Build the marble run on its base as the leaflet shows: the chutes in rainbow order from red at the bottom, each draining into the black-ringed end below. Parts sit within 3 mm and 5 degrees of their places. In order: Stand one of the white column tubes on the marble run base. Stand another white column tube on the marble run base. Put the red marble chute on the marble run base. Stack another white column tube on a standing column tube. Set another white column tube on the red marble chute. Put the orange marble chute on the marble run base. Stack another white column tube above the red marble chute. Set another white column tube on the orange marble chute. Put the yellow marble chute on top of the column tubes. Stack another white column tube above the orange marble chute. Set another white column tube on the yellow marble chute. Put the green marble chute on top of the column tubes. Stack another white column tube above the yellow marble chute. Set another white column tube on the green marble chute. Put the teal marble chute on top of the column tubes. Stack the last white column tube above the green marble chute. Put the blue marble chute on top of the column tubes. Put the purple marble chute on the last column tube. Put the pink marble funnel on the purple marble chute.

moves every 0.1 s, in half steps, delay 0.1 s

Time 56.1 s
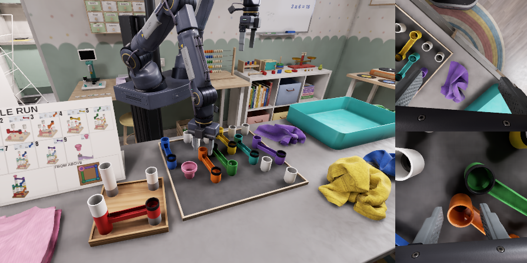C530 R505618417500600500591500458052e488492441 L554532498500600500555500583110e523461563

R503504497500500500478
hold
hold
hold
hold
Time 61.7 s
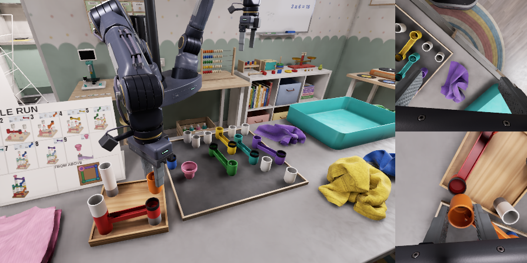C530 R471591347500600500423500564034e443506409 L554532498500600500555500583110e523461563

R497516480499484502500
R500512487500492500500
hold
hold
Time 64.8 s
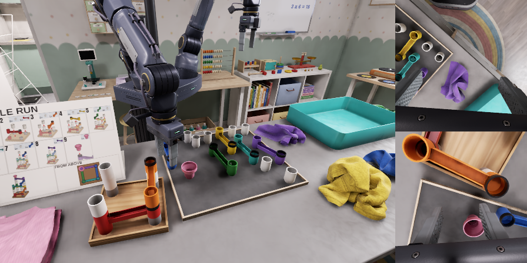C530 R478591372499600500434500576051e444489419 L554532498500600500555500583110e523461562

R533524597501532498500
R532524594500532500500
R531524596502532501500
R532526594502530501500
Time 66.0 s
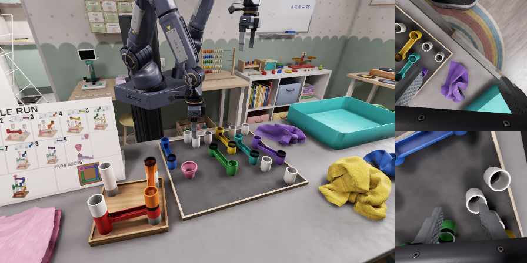C530 R496606436500600500501500600051e471478440 L554532498500600500555500583110e523461562

R507524509
hold
hold
hold
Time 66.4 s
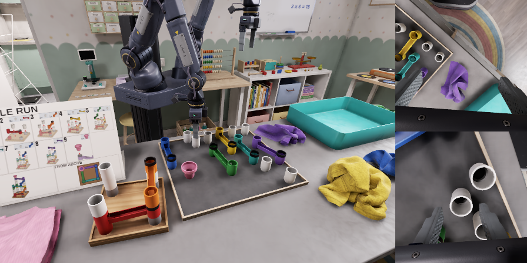C530 R498611440500600500505500600051e477481442 L554532498500600500555500583110e523461562

R503522499
R503540499
R501546496
R502540494
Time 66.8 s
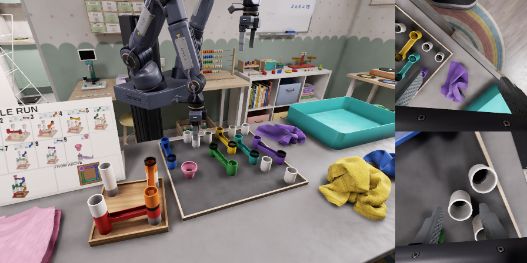C530 R497615440500600500505500600051e480484441 L554532498500600500555500583110e523461562

R503528497
R503516497
hold
hold
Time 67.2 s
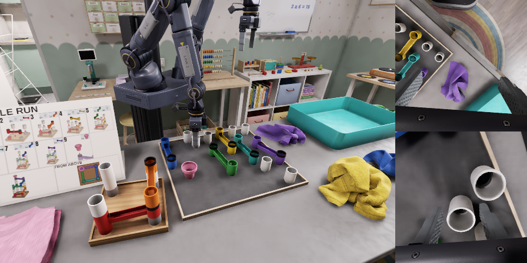C530 R497621440500600500505500600051e484488440 L554532498500600500555500583110e523461562

R504504499500500500479
hold
R503504497
hold
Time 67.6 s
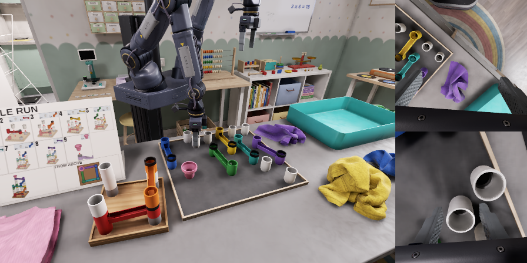C530 R497621440500600500505500600051e484488440 L554532498500600500555500583110e523461562

hold
hold
hold
hold
R503478499500500500495
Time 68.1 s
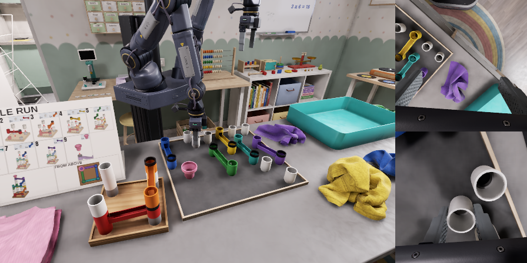C530 R497621440500600500505500600035e484488440 L554532498500600500555500583110e523461562

R501450496
R498426489
R490416475501502503500
R475432451501512503500
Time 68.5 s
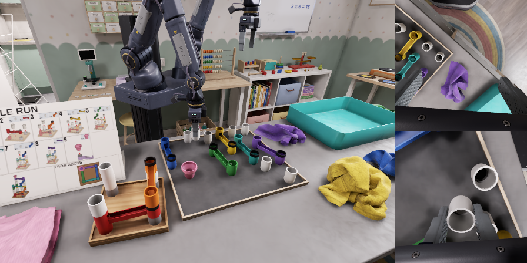C530 R497608439501600500506500600034e476480442 L554532498500600500555500583110e523461562

R461452424500520500500
R453468413500522500500
R451470410500522500500
R453470411499520502500
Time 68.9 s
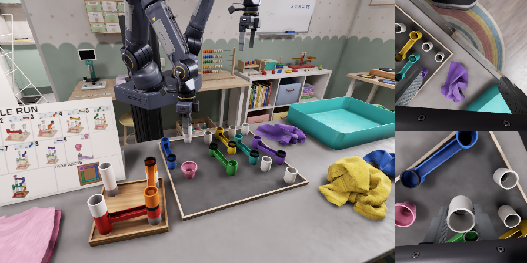C530 R488597423501600501520499598034e459473439 L554532498500600500555500583110e523461562

R452470408499522502500
R452472408499522502500
R453472411500522500500
R451474410498522499500
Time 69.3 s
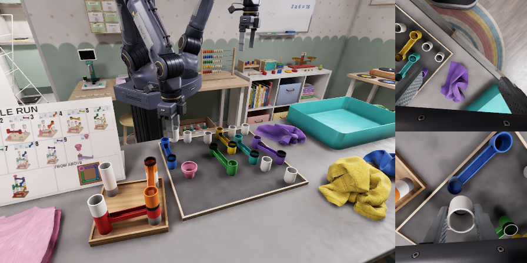C530 R477590404500600501535499594034e449473436 L554532498500600500555500583110e523461562

R450474410497522501500
R450480410499522502500
R450484408500522500500
R449488405500522500500
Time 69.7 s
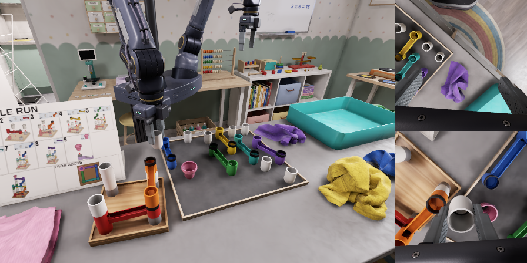C530 R465585384500600500551499586034e444474432 L554532498500600500555500583110e523461562

R450492408500522500500
R450494408499522502500
R450498408497522501500
R448500407498522499500
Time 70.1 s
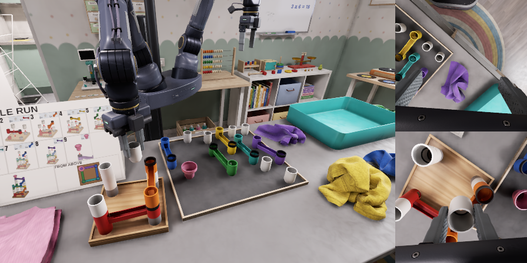C530 R454583364500600501564499577034e442482425 L554532498500600500555500583110e523461562

R448502407500522500500
R451502406500522500500
R454504409497520501500
R465510432497514501500
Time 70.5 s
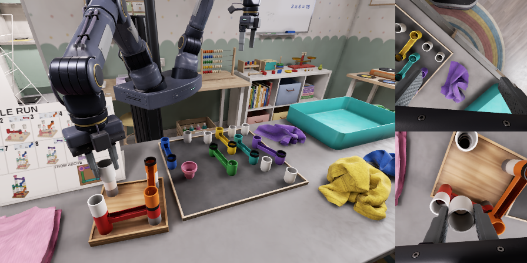C530 R442583345501600501576499565034e441495414 L554532498500600500555500583110e523461562

R478516454498508499500
R494512476498504499500
R500506489
hold
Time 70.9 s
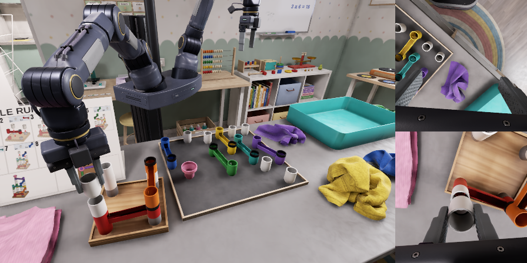C530 R438585337501600500580499560034e439506409 L554532498500600500555500583110e523461563

hold
R504516495
R504528495
R502528494
R501520496499500502500
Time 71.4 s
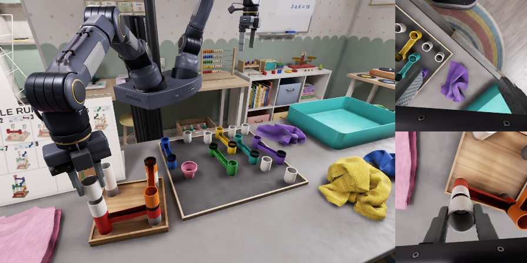C530 R438589337501600500580499560034e439508408 L554532498500600500555500583110e523461562

R501516496
R503516497
hold
hold
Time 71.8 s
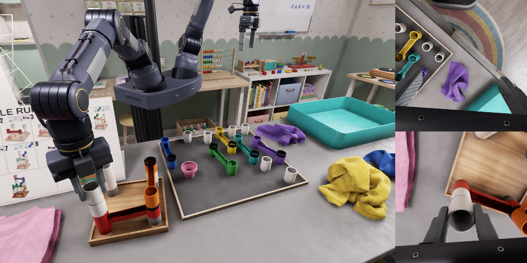C530 R438592337500600499580500560034e439509408 L554532498500600500555500583110e523461563

hold
R501502496500500500513
hold
hold
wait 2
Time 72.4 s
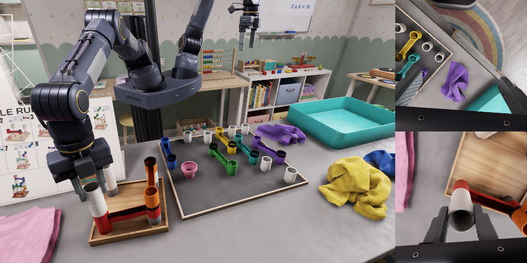C530 R438592337500600499580500560037e439509408 L554532498500600500555500583110e523461562

hold
R502488494
R502462494
R509438503
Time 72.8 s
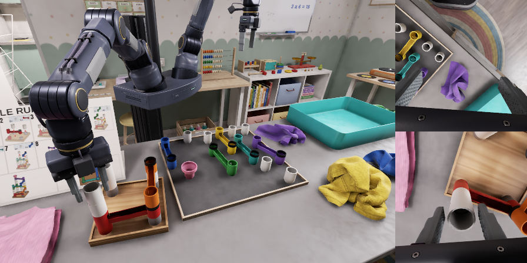C530 R438590337500600499580500560047e439509408 L554532498500600500555500583110e523461562

R522422521
R541440545502500501503
R559482566
R570512578
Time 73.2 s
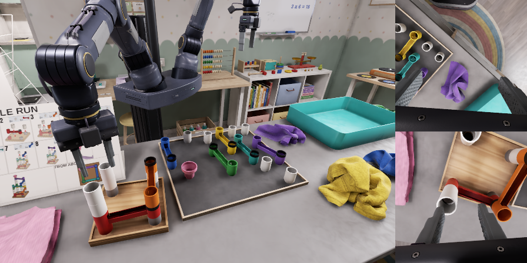C530 R446577346500600500580500560047e442493416 L554532498500600500555500583110e523461563

R573522581
R570524583
R570524583
R570524583
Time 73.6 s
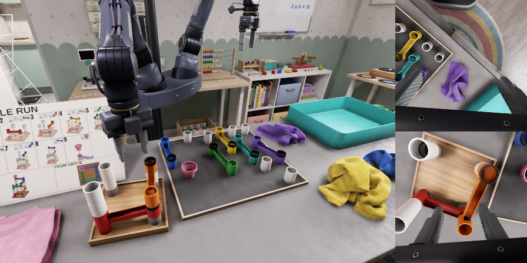C530 R459581362500600500580500560050e445485423 L554532498500600500555500583110e523461562

R573524581
R571522581
R573522581
R570522578
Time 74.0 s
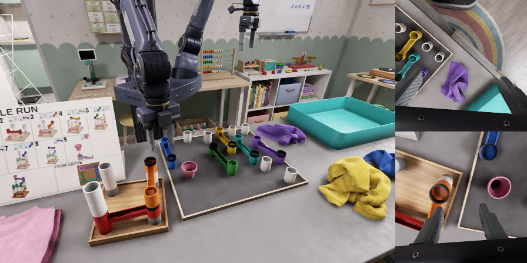C530 R476587383500600500580500560050e452478431 L554532498500600500555500583110e523461562

R573524581
R572524583
R571524581
R570522578e522474544
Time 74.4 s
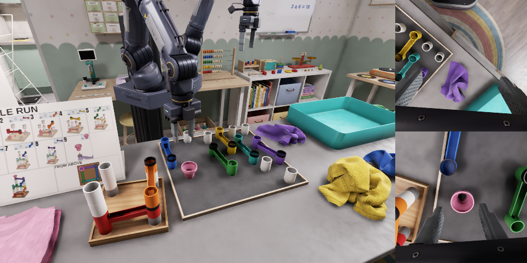C530 R489591399500600500580500560050e459476435 L554532498500600500555500583110e523461562

R573524581
R573524581
R571524581
R571522581
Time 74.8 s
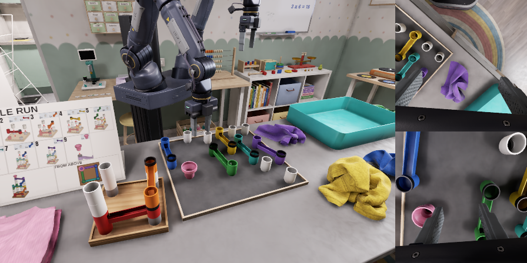C530 R504595418500600500580500560050e470476442 L554532498500600500555500583110e523461562

R573524581
R572524579
R574524579
R572522579
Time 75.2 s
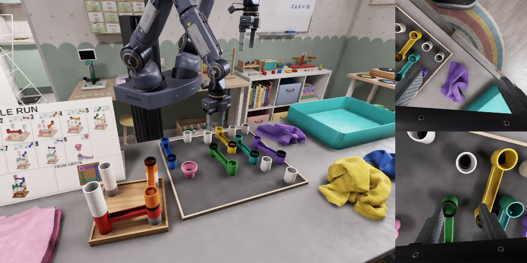C530 R519600436500600500580500560050e483479450 L554532498500600500555500583110e523461562

R569522580
R571524581
R572524579
R561528567
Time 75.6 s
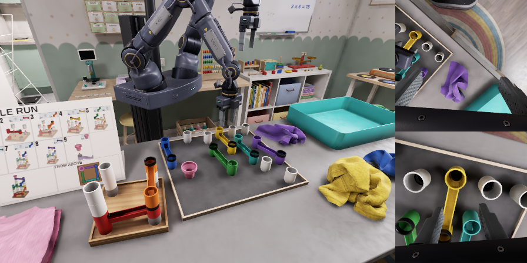C530 R534605455500600500580500560050e494484461 L554532499500600500555500583110e523461562

R540536542
R521532518
R509518505
hold
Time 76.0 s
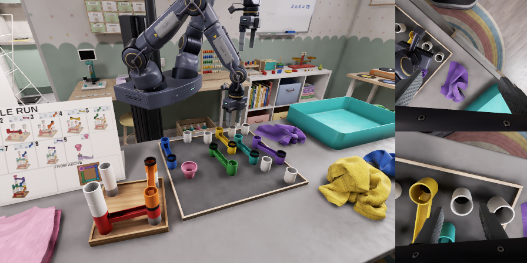C530 R541611463500600500580500560050e502490468 L554532499500600500555500583110e523461562

hold
hold
R505522498
R505540498
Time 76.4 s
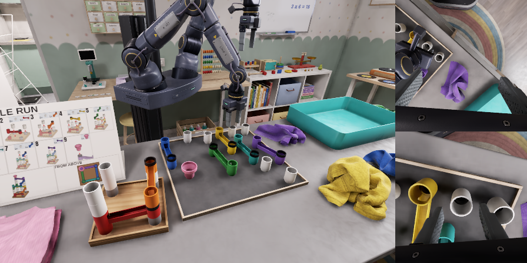C530 R541611463500600500580500560050e502490468 L554532499500600500555500583110e523461563

R503546497
R503542497
R503530499
R503516499
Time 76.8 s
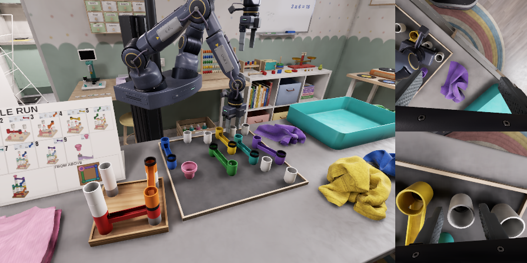C530 R541620463500600500580500560050e505496468 L554532499500600500555500583110e523461562

hold
hold
R503504497500500500480
hold
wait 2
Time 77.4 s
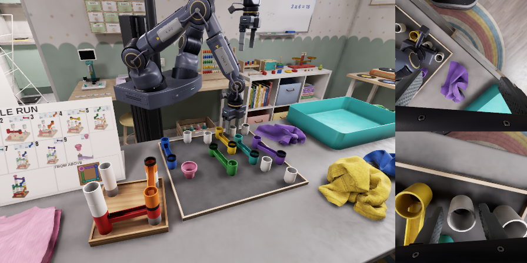C530 R541621463500600500580500560050e506497467 L554532499500600500555500583110e523461563

R504504499
hold
hold
R503504497500500500494
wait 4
R505506498
hold
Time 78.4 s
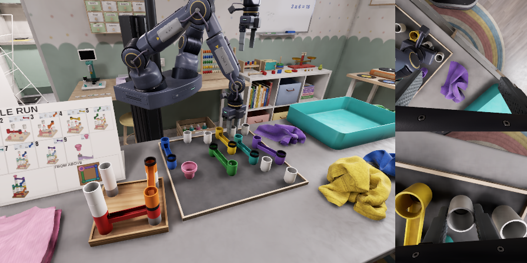C530 R541621463500600500580500560035e506497467 L554532499500600500555500583110e523461562

hold
R504480499
R503452497
R495426485
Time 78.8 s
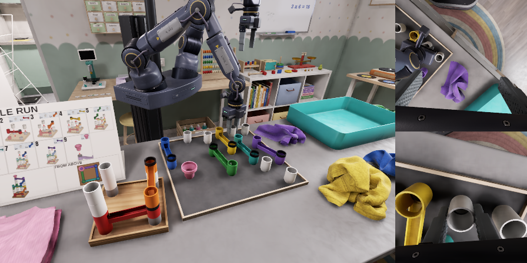C530 R541619463500600500580500560035e505496468 L554532498500600500555500583110e523461562

R486418469
R470440442
R455468418
R449484405
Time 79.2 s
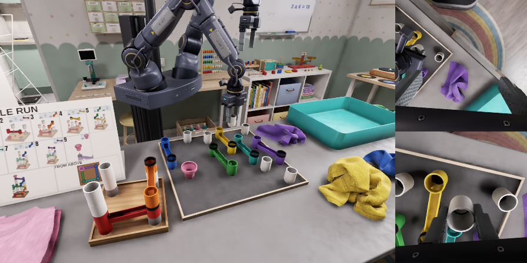C530 R537603457501600500580500560035e496484465 L554532499500600500555500583110e523461563

R447486405
R445486404
R447486405
R447488405
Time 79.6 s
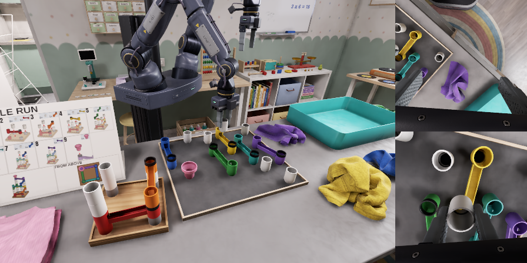C530 R525599436501600500580499560035e486481452 L554532498500600500555500583110e523461562

R451488406
R449486405
R448486407
R447486405
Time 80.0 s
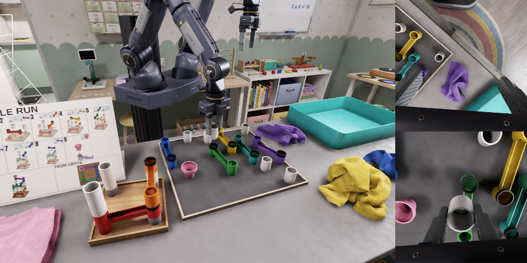C530 R511595413501600500580499560035e474480440 L554532498500600500555500583110e523461563

R448486403
R448486403
R448486407
R448486407
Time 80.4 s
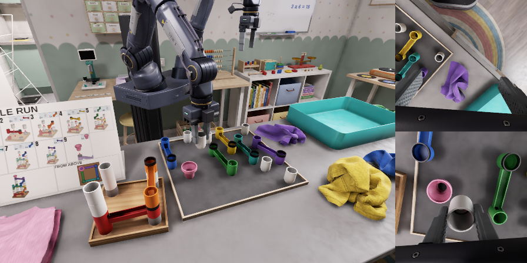C530 R501592395501600500580499560035e467481434 L554532498500600500555500583110e523461563

R448486403
R446486402
R447486405
R447486405
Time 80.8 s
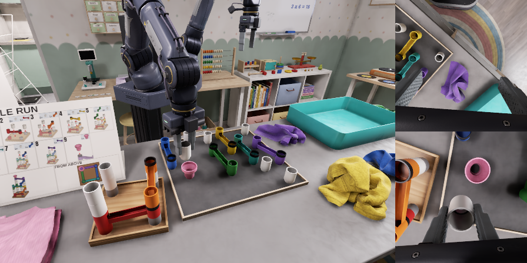C530 R488588375500600500580499560035e461486426 L554532498500600500555500583110e523461563

R447486405
R448486403
R452488408
R464500430
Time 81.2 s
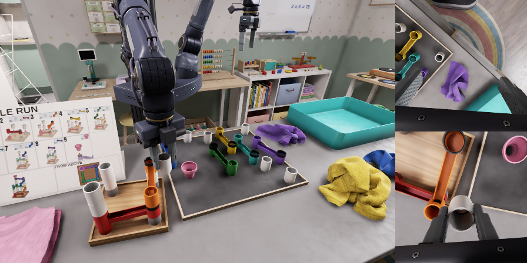C530 R476585354500600500580500560035e456495417 L554532498500600500555500583110e523461563

R479512452
R494510475
hold
R504500495
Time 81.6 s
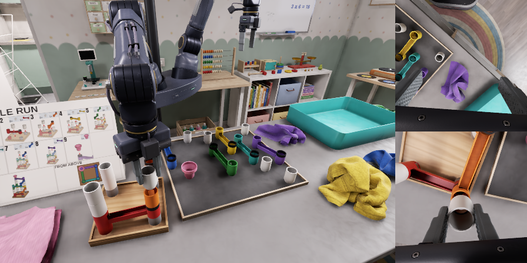C530 R470586344500600500580500560035e454504412 L554532498500600500555500583110e523461563

hold
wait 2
R504500495
R504498495
hold
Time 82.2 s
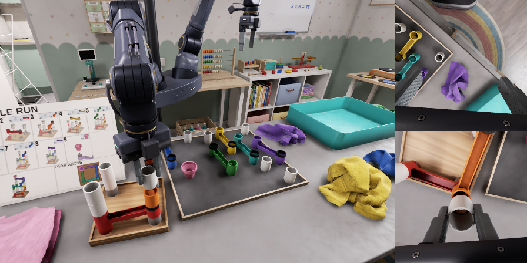C530 R470585344500600500580500560035e454504412 L554532498500600500555500583110e523461563

hold
hold
R502516494
R502530494
R502530494
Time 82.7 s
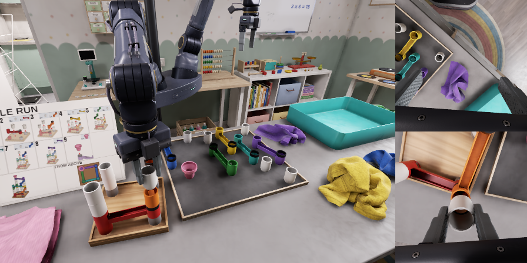C530 R470586344500600500580500560035e454504412 L554532498500600500555500583110e523461563

R502522494
R503518497
R503516497
R502510494
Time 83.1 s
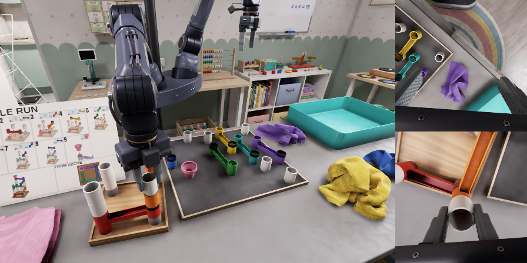C530 R470591344500600500580500560035e454507411 L554532498500600500555500583110e523461563

hold
hold
R504504495500500500513
hold
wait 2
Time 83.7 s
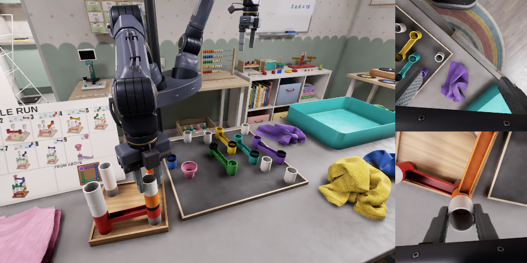C530 R470592344500600500580500560035e454507411 L554532498500600500555500583110e523461562

hold
hold
R504496495
R504476495
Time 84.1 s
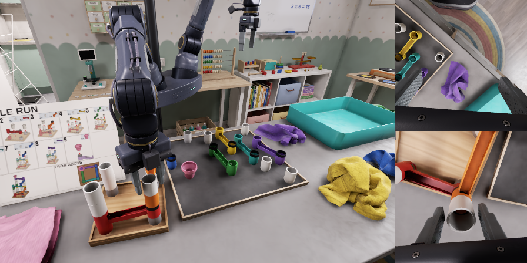C530 R470592344500600500580500560048e454507411 L554532498500600500555500583110e523461562

R505452498
R511432510
R521428529501502503490
R537462556501504503500
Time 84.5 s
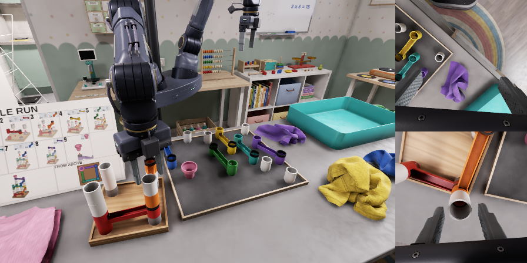C530 R471583345501600500580500560048e454501413 L554532498500600500555500583110e523461563

R549504577500506500500
R553522585500508500500
R554526585502508501500
R556528588502508501500
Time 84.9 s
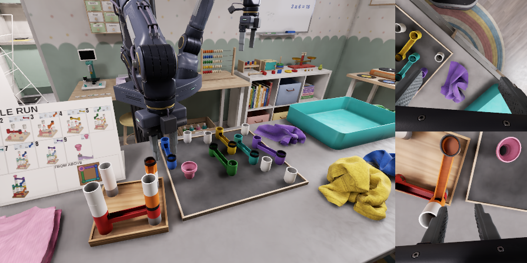C530 R481580363500600500583500556038e458486424 L554532498500600500555500583110e523461562

R553528585500508500500
R553528589500508500500
R554528587500508500500
R556528588502508501500
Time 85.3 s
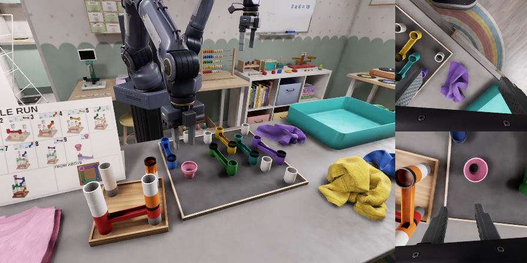C530 R490585381500600499586500552038e461482430 L554532498500600500555500583110e523461562

R556528588502508501500
R556528588500508500500
R554528587500508500500
R553528585500508500500
